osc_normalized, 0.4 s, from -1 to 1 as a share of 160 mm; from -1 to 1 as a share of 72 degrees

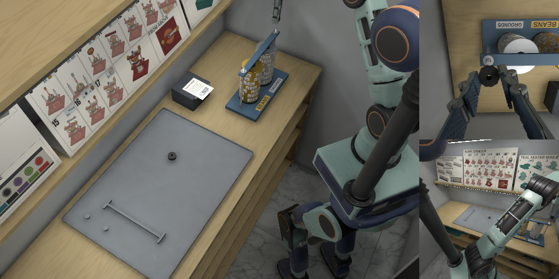R 655 26 300, 0 0 -100, -77 63 0, 31. Base. Camera -438 731 1252, 55 -22 -81, -37 -93 0

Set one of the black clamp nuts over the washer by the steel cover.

[-0.010, -0.016, -0.052, 0.000, 0.000, 0.000, 0.64, 0.000, 0.000, 0.000]
